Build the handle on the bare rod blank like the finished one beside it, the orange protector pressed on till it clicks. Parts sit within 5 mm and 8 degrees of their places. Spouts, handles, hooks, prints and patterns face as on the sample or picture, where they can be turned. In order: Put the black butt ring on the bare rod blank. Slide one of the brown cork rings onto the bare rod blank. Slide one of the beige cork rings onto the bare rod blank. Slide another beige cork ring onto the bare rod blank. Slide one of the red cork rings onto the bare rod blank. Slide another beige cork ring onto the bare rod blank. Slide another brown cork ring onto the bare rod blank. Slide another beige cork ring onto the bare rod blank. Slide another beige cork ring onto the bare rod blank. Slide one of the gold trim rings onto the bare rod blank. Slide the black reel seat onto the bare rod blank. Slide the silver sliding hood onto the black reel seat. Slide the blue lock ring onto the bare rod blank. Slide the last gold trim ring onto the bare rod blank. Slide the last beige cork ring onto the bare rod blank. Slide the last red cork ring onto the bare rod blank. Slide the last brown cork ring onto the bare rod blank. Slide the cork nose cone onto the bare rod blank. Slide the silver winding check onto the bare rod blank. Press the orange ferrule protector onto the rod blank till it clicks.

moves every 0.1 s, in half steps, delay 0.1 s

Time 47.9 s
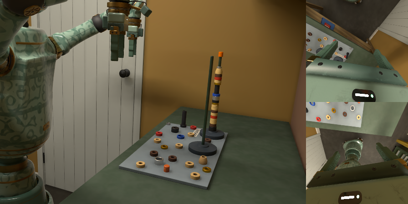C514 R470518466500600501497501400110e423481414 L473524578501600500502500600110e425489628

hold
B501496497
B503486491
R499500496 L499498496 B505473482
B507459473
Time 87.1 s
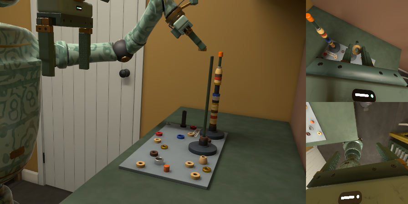C514 R456518385500600501472501404110e398481346 L541508501573568493490500401026e465517546

L543506495
L539508496
L524510498
L508512501
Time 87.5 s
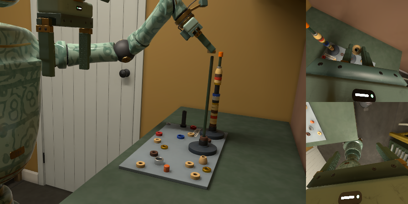C514 R457518384500600501472501404110e398481346 L550510500573568493490500401026e467517541

L500514500
L498514501
hold
hold
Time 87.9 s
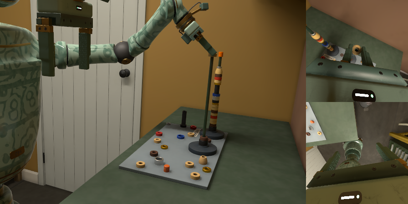C514 R456518384500600501472501404110e398481346 L550512500573568493490500401026e467519541

hold
L500512500
L500526500
L501550502
L501574502
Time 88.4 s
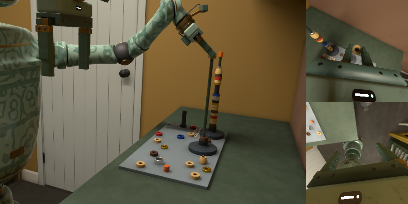C514 R456518384500600501472501404110e398481346 L550514500573568493490500401026e467520542

L501594502
L501608502
L501614502
L500616500
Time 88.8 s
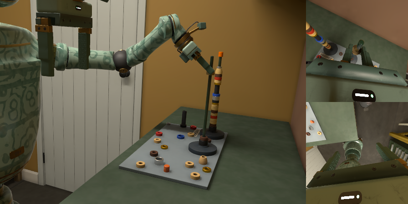C514 R456518384500600501472501404110e398481346 L550531500574567493490500401026e465530547

L500614500
L500616500
L501616502
L501616502
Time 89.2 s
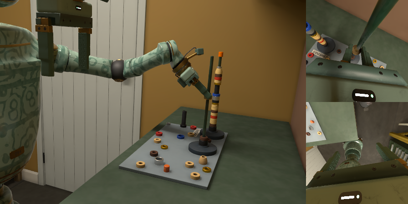C514 R456518385500600501472501404110e398481346 L551553500574567493490500401026e461540551

L500616503
L498612501
L500600500
L501580502500500503500
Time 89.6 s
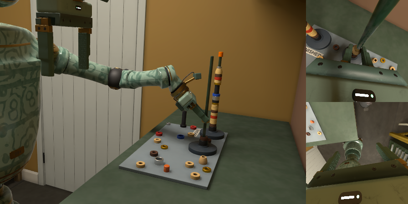C514 R456518384500600501472501404110e398481346 L551575500573567493490500401026e458549552

L501558502
L501538502501500504500
L503522500
hold
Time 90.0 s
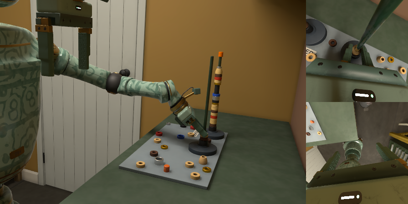C514 R456518384500600501472501404110e398481346 L551586500573568492489500401026e457553551

hold
hold
L501506502500500503520
L498500501
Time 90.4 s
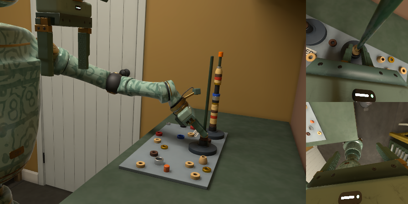C514 R456518384500600501472501404110e398481346 L551587500572569493489500401028e457553550

L500492500500500500500
L494492500
L479492510
L464490525
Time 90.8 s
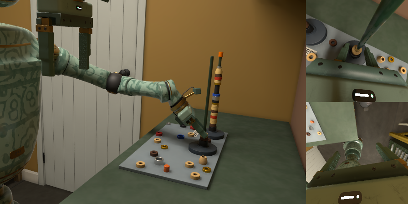C514 R456518384500600501472501404110e398481346 L550586500572569493489501401046e457553551

L460490555
L465494579499502498500
L476500596
L486510601
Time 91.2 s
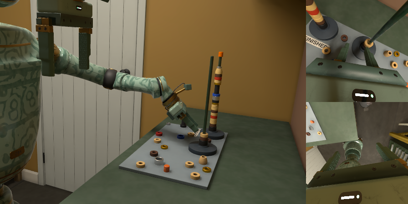C514 R456518385500600501472501404110e398481346 L542585515573568492489500401046e448549566

L494516602502500499500
L501518594
L502520574499498498500
L503520547
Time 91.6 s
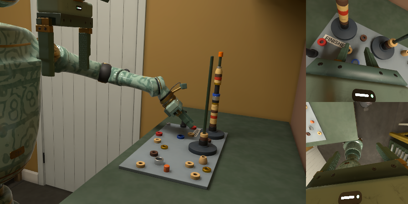C514 R456518385500600501472501404110e398481346 L542588532573568492489501401046e441545573

L502512524
hold
hold
hold
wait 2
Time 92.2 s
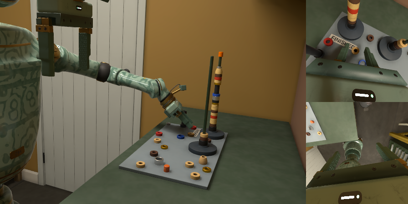C514 R456518385500600501472501404110e398481346 L542590537573568492489500401046e439545575

hold
hold
L499500498
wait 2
L500498500
L500500500
L506510498
L510524497
L509534498
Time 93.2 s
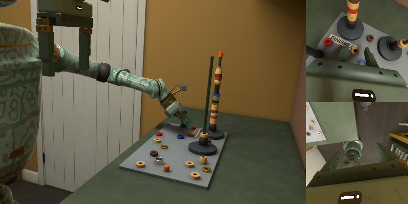C514 R456518385500600501472501404110e398481346 L543591536573568492489500401046e440545575

L506536500
L502530499502500499500
L499522498
L498512501
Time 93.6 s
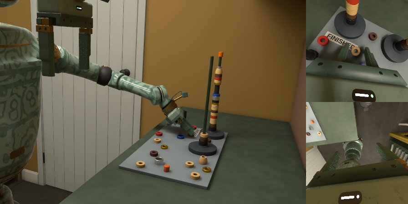C514 R456518385500600501472501404110e398481346 L545598536573568492489500401046e441549572

hold
hold
L499498498500500500470
hold
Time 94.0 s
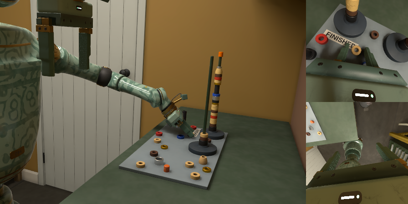C514 R456518385500600501472501404110e398481346 L545600536573568493489501401046e441549572

hold
hold
L500494500
L499476496
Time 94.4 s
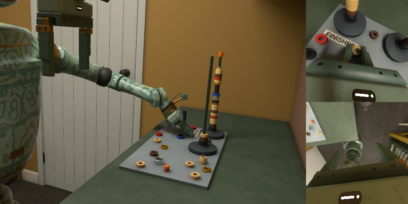C514 R456518385500600501472501404110e398481346 L545600536573568493489501401026e441549572

L498454491
L496430483
L495412473
L494402465
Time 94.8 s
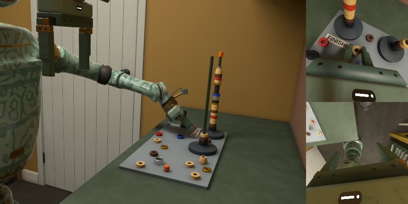C514 R456518385500600501472501404110e398481346 L544591534573567493489501401026e441547573

L496398461
L495400460
L495400460
L495400460
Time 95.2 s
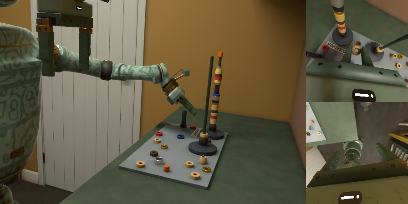C514 R456518385500600500472501404110e398481346 L543571526573567493489501401026e445542572

L495400460
L495402457
L495400457
L495400457
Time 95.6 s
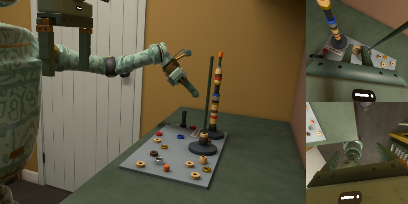C514 R456518385500600500472501404110e398481346 L542550518573568493489501401026e451537567

L495402460
L496400459
L496400459
L496404459
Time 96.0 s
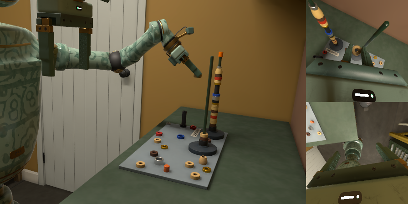C514 R456518385500600500472501404110e398481346 L541530509573568493490500401026e459529559

L497410463
L500426472
L502446480
L501470492
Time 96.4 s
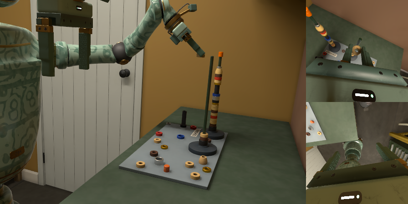C514 R456518384500600500472501404110e398481346 L541512502573568492490500401026e464519549

hold
hold
hold
hold
L517500499
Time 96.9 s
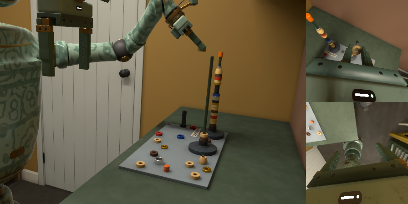C514 R456518385500600501472501404110e398481346 L541508501573568492490500401026e465517547

L536502496
L545504494
L540506495
L526510499
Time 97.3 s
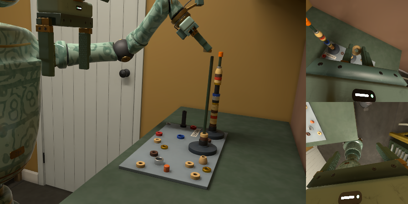C514 R456518384500600501472501404110e398481346 L547509500573568492489500401026e467517543

L508512501
L501514502
L498514501
hold
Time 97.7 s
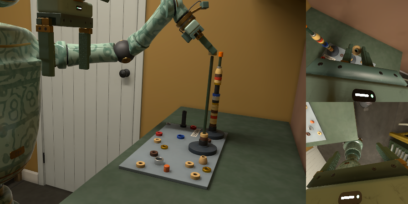C514 R456518385500600501472501404110e398481346 L551511500573568492490500401026e467518541

hold
L500500500
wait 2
L500512500
L500526500
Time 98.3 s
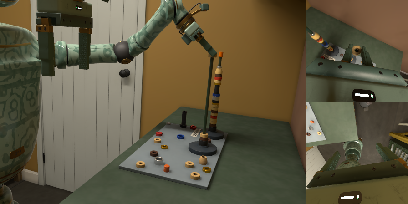C514 R456518385500600501472501404110e398481346 L551513500573568492490500401026e467518542

L500552500
L500578500
L500602500
L500616500
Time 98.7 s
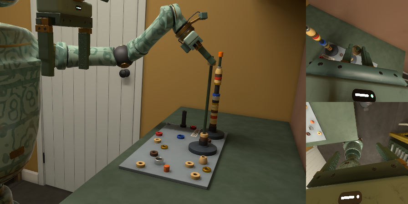C514 R456518384500600501472501404110e398481346 L551524499574567493490500401026e465527546

L500622500
L500624500
L500624500
L500626500
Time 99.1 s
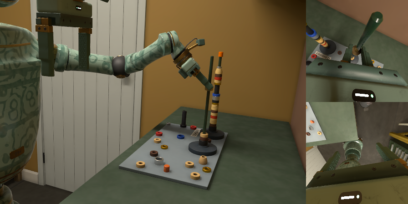C514 R456518385500600501472501404110e398481346 L551545499574567493490500401026e463536550

L500624500
L498624501
L498612501
L500596500
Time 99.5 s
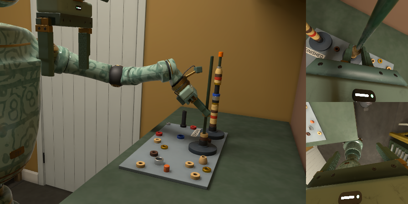C514 R456518385500600501472501404110e398481346 L551569499574567493490501401026e459546552

L502570499500500503500
L503546500501500504500
L503522500
hold
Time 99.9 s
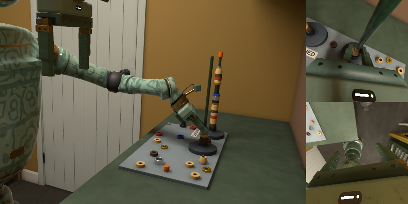C514 R456518385500600501472501404110e398481346 L551583499573568493489501401026e457551551

hold
L500506500500500503520
L500500500
hold
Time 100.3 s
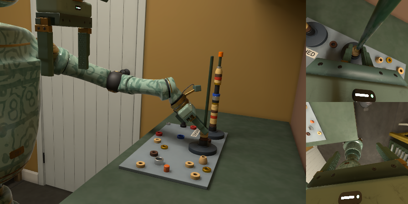C514 R456518384500600501472501404110e398481346 L551584499573568493489501401030e457551551

L496492501
L474492509
L453492522
L431496540
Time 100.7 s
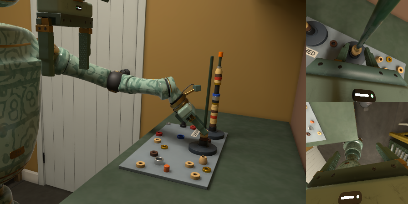C514 R456518384500600501472501404110e398481346 L549583500572569493489501401046e457551552

L419502556
L412508566
L413514571500500500500
L414516572
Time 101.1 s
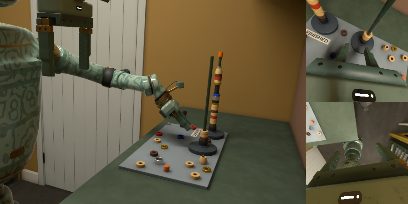C514 R456518385500600501472501404110e398481346 L534583510573568493489501401046e446548568

L417516573
L420518573500500500500
L426520568
L440520553
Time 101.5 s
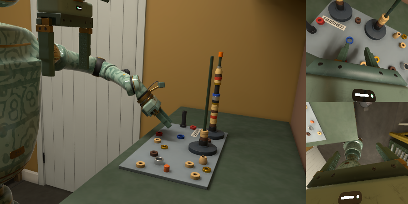C514 R456518385500600501472501404110e398481346 L515587527573568493489501401046e427534585

L459518535
L479512518
hold
L498500501
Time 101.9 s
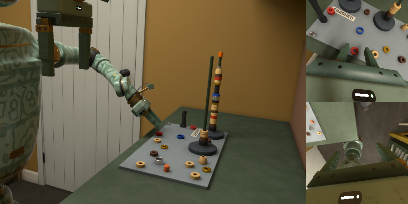C514 R456518385500600501472501404110e398481346 L508590533573568493489501401046e423529588

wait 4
L498500501
hold
hold
hold
L507512502499500498500
L511524501
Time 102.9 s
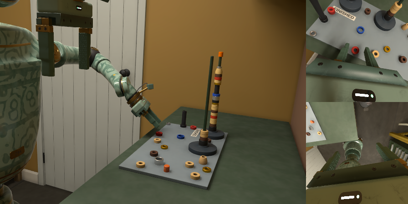C514 R456518385500600501472501404110e398481346 L508590533573568493489501401046e423529588

L511534501
L507536499
L503530500
L500522500
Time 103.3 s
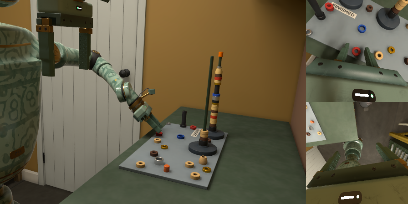C514 R456518385500600501472501404110e398481346 L510598533573568492489501401046e425534587

hold
L499502498
hold
L499498498500500500470
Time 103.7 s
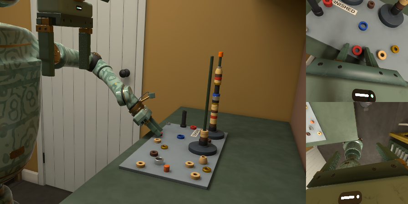C514 R456518385500600501472501404110e398481346 L510600533573568492489501401046e425535586

hold
hold
L498500501
L502488499
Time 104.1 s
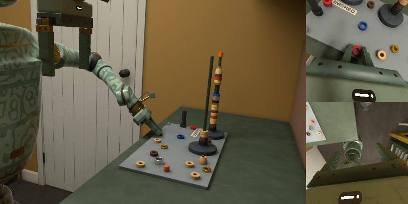C514 R456518385500600501472501404110e398481346 L510600533573568492489501401027e425535586

L505466496
L512438487
L520418478
L527406470
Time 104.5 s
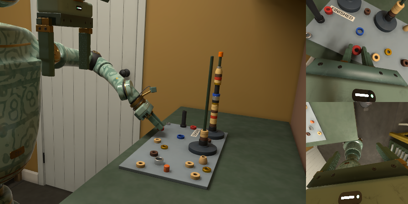C514 R456518385500600501472501404110e398481346 L512591531573568493489501401027e425533587

L530402464
L532400463
L533400464
L534400463e551508467
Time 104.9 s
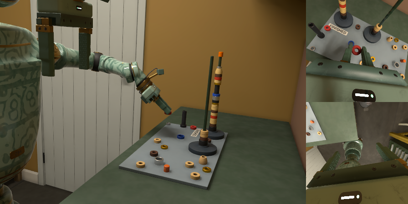C514 R456518385500600500472501404110e398481346 L518571524573568493489501401027e430534584

L536402462e557502462
L536400462
L536402462
L536400462
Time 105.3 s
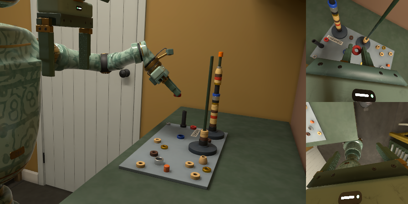C514 R456518385500600500472501404110e398481346 L525550517573568493490500401027e442535576

L536400462
L534400463
L534402463
L536402462
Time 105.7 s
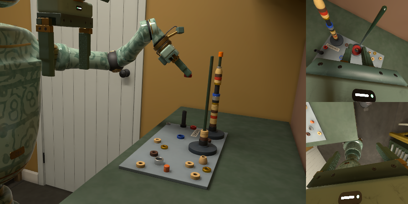C514 R456518385500600500472501404110e398481346 L533530509573568492490500401027e455531564

L534406463
L530416470500500497500
L523434478
L514458488
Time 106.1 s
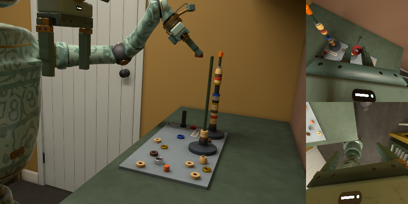C514 R456518384500600500472501404110e398481346 L540512502573568492490500401027e464521550

L506482495
hold
hold
L498498501
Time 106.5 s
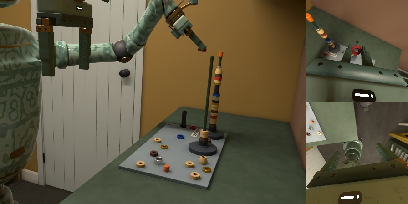C514 R456518385500600501472501404110e398481346 L541508501573567492490500401027e465518546

hold
hold
hold
L517500499
L536502496
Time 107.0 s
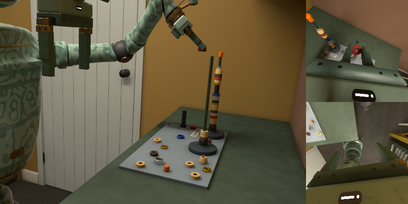C514 R456518385500600501472501404110e398481346 L542508501573567492490500401027e465518546

L543506495
L537508495500500500500
L524510498
L510512499
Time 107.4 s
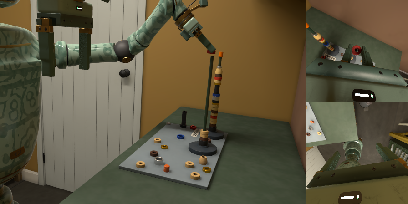C514 R457518384500600501472501404110e398481346 L550510500573568492490500401027e467517540

L502514499
L500512500
L498506501
L498502501
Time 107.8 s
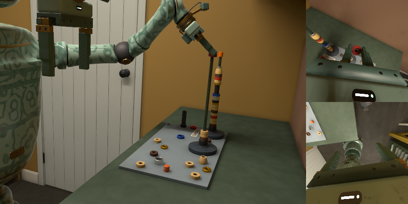C514 R456518384500600501472501404110e398481346 L551512500573568492490500401027e467519541

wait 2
L498512501
L498528501
L500552500
L500574500
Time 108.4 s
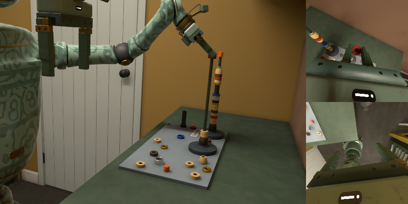C514 R456518384500600501472501404110e398481346 L551516500573568492490500401026e467522543

L500598500
L500612500
L500620500
L500622500
